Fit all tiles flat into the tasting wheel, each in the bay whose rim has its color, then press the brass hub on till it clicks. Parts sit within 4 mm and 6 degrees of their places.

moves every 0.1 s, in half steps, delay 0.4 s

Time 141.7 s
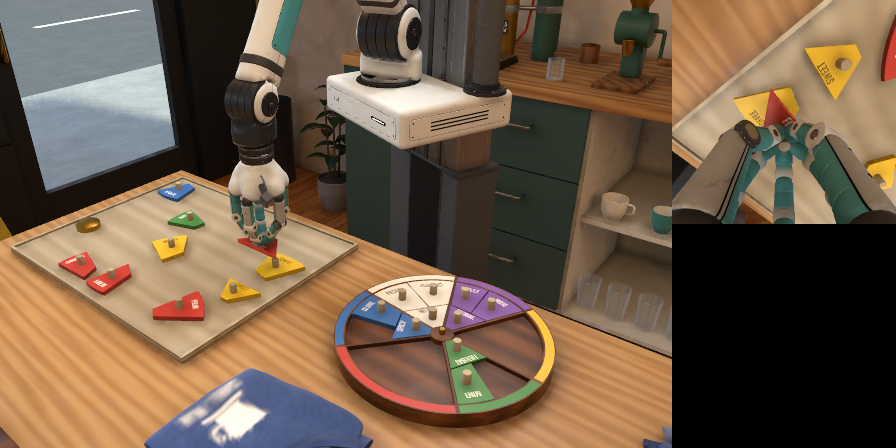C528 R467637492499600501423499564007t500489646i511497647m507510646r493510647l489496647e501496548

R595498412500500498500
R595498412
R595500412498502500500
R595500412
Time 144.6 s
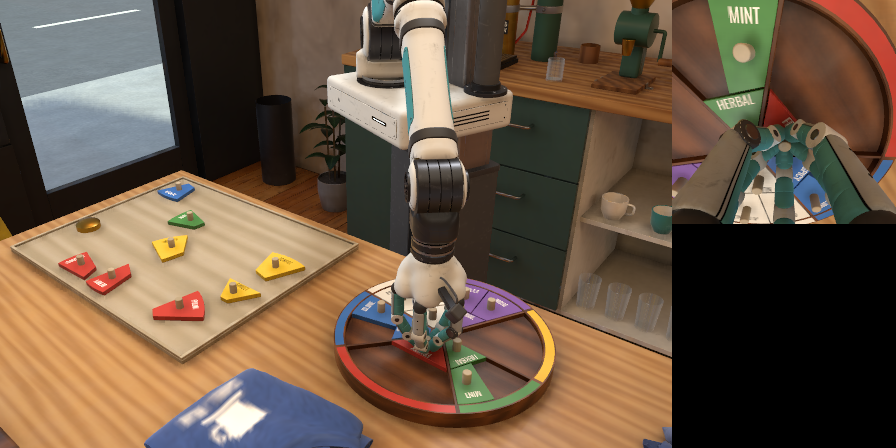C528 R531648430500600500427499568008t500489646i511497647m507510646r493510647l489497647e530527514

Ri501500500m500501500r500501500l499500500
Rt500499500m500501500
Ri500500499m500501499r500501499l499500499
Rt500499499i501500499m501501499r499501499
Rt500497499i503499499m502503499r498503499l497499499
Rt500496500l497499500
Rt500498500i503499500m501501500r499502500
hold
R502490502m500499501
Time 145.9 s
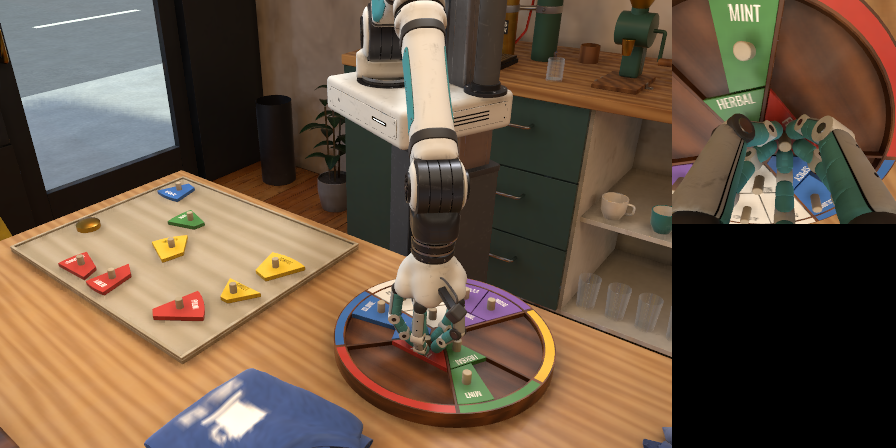C528 R531648431500600501427499568018t500484646i516496647m510514646r491514646l485495646e530527514

R458468520500498500500
R432478532
R409484540500498500500
R393490550500496500500
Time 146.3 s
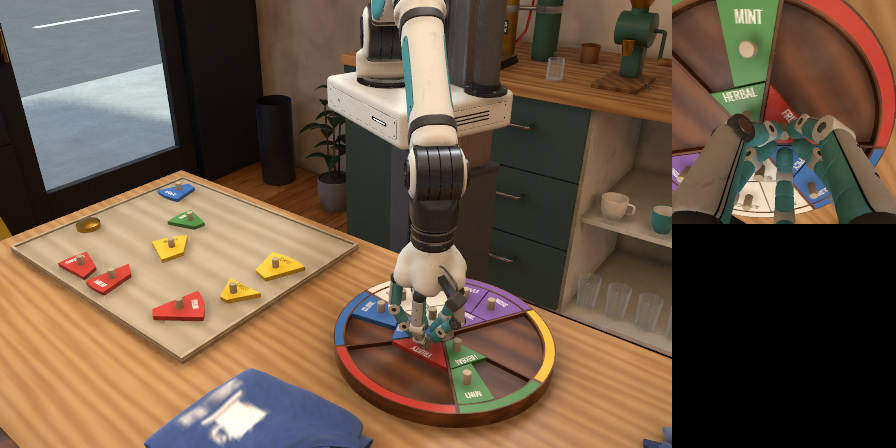C528 R531643431500600500427499568017t500484646i517495647m510514647r491514647l484495646e529523516

R384496555
R380498554500496500500
R381498552
R382498554502496502500
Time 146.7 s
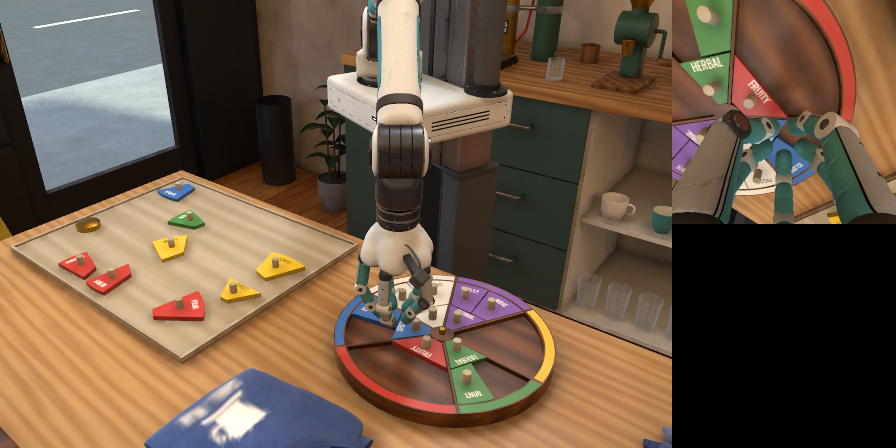C528 R517638437500600500426500567024t500480646i519494647m512516647r488516647l481494646e523517521

R382496554502496502500
R382496554
R382498556500496500500
R382498556
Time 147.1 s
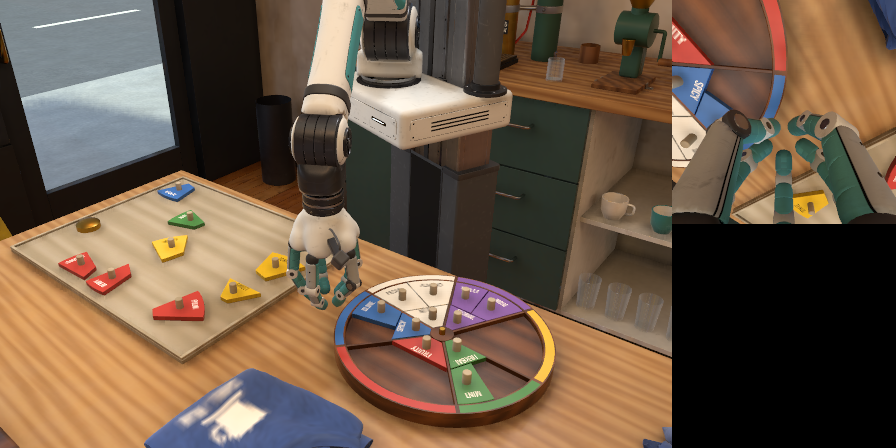C528 R491638448500600500424500565024t500480646i519493647m512517647r488516647l481494646e511512526

R382498554500496502500
R384498555
R384498555500496500500
R382498554
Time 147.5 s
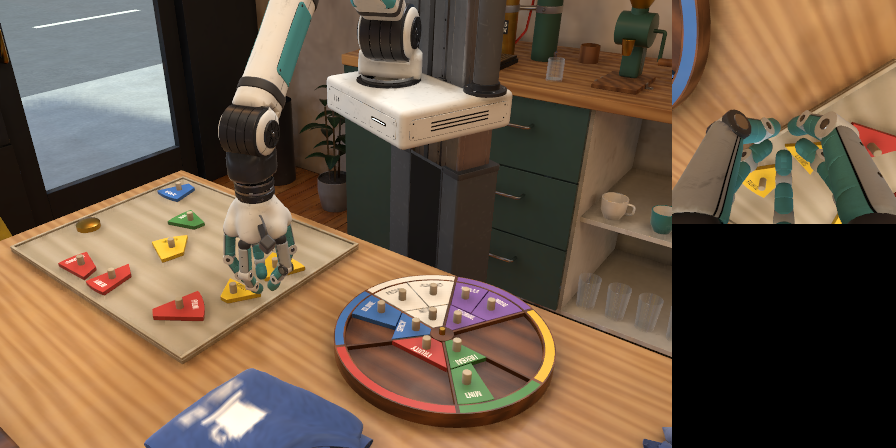C528 R465638460500600500422500563024t500480646i519493647m512517647r488516647l481494646e499511532

R382498554500498502500
R382498554500496502500
R382498554
R382500556502496500500
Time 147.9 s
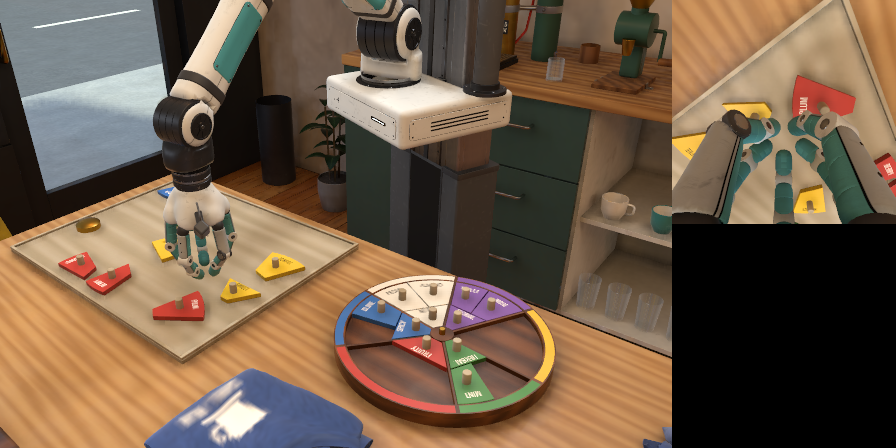C528 R439638471500600500420500561024t500480646i519493647m512517647r488516647l481494646e487513537

R382502554
R384504553500498502500
R389506551498496502500
R403510548
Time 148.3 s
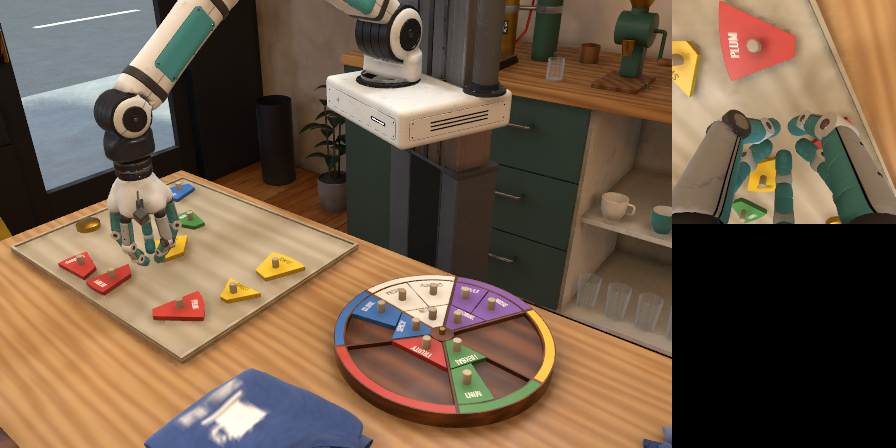C528 R413638483500600500419500559024t500480646i519493647m512517647r488516647l481494646e474519542

R425512537500498502500
R450510525
R474508514
R491504509
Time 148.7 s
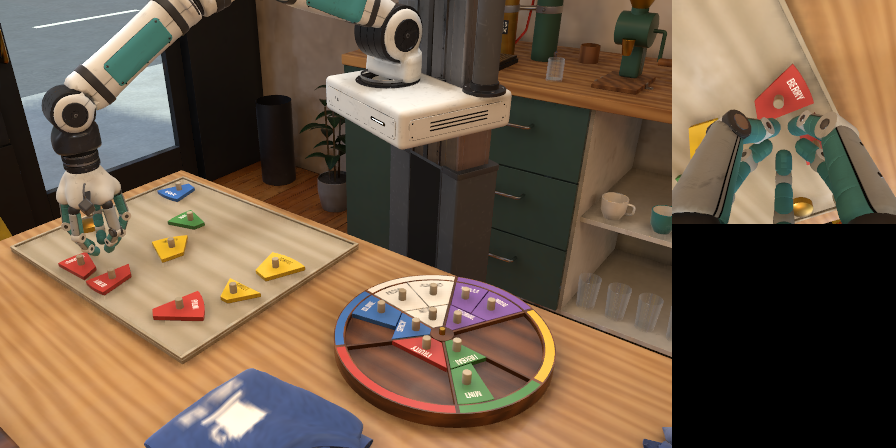C528 R387639494501600500417500556024t500480646i519493647m512517647r488516647l481494646e462531547

R499500504
hold
hold
R502506502
